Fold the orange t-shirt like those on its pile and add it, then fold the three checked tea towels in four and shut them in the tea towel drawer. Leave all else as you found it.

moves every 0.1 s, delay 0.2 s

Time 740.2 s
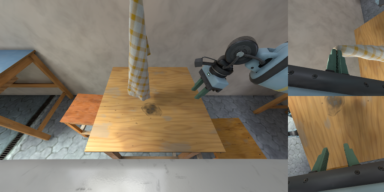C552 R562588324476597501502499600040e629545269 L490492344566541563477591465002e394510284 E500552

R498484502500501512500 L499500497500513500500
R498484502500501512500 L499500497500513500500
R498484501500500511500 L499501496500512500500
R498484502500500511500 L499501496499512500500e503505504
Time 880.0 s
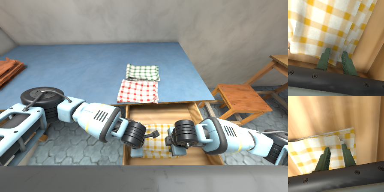C552 R535640277497600500504500400030e612587265 L492640276503600500504500400031e419566294 E500552

R500489499e499502499 L500489498
R500484500e499502499 L500484500
R500481501e497502501 L500481502
R499479503e497500503 L500479504
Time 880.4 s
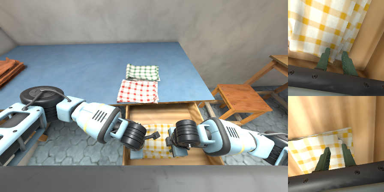C552 R535636276497600500504500400030e612588264 L492636274503600500504500400031e419565295 E500552

R499479506e496498505 L500479506
R499479509e496496508 L499480509
R500481511 L499482511
R500485510 L500485511
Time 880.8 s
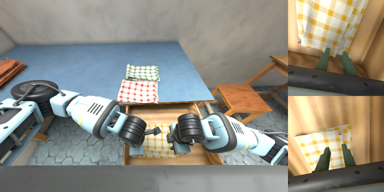C552 R535628278497600500504500400030e611588265 L492628276503600500504500400031e418560296 E500552

R500489508 L500489509
R500495504
L500499501
R500500500 L500500500
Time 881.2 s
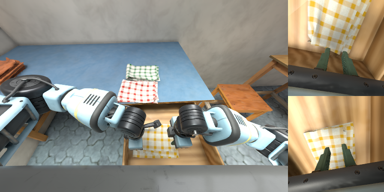C552 R535622282497600500504500400030e610586268 L492622280503600500504500400031e416556297 E500552

hold
R500501500 L500501500
R500506501 L500505502
R500512501 L500511504
R499519502 L499518506
R499523502 L499522507
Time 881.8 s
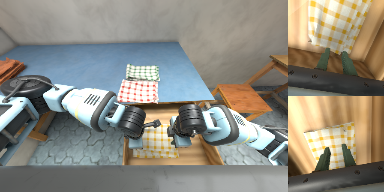C552 R535623282497600500504500400030e610586268 L492623281503600500504500400031e416556297 E500552

R499525502 L500524506
R500525501 L500524505
R500525501 L500524503e502510498
R500524500 L500524501
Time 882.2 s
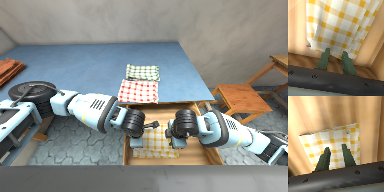C552 R534633283497600500504500400030e610589265 L492633283503600500504500400031e416561295 E500552

R500518500 L500519500
R500512500 L500513499
R500506500 L500506500
L500502500500500500497
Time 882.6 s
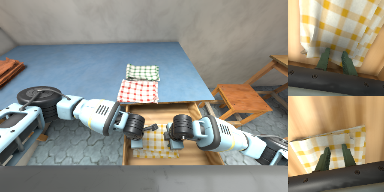C552 R534642283497600500504500400030e610592262 L492641284503600500504500400031e417565294 E500552

R500504500
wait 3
R500504500500500501500
L500503501500499499500
L500502501
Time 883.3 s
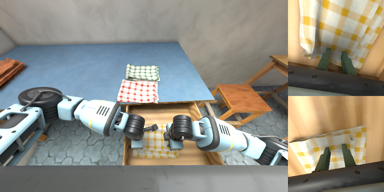C551 R534642283497600500504500400030e609592262 L492642284503600500504500400028e417566294 E500552

R501502500 L500501500
R501501499 L500501499
R500501498 L500500497500500500503
R501501495 L500500494
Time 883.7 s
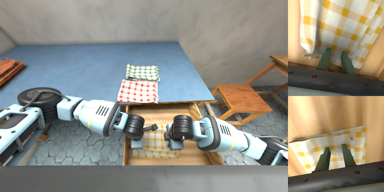C552 R535642283496600500505500400030e610592262 L492642284504600500505500400028e417566294 E500552

R501501493500499500500 L501501491500500500497
R501501493 L501500490
R500501493 L500500490500500500490
R500501492 L500501491
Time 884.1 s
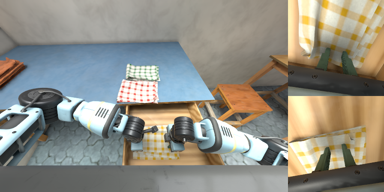C552 R535642281496600500505500400030e610592261 L492642281504600500505500400028e417567294 E500552

R501501492 L501501491500500500510
R501501493 L501500491
R501501493 L501500491
R501501494 L500501493
